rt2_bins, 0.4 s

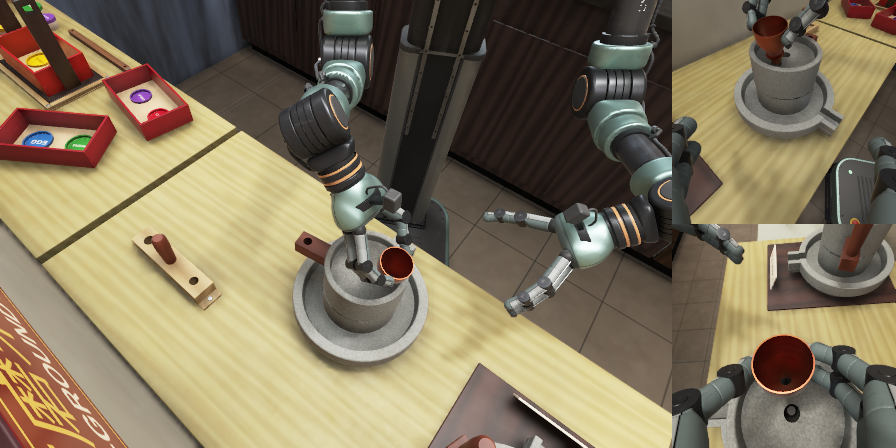R 568 -69 982, 32 57 -76, 86 -50 -2, 45, tips 0 -32 145, 12 30 146, -12 30 147. L 518 100 965, 13 -80 -59, -99 -16 -1, 126, tips 0 83 141, 12 -82 142, -12 -82 142. Base. Camera 878 -121 1491, -58 -7 -81, -17 98 4

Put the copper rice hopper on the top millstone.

0 126 125 120 145 118 128 194 128 128 128 128 128 128 128 128 128 128 128 128 128 128 128 0 128 128 128 128 128 128 128 128 128 128 128 128
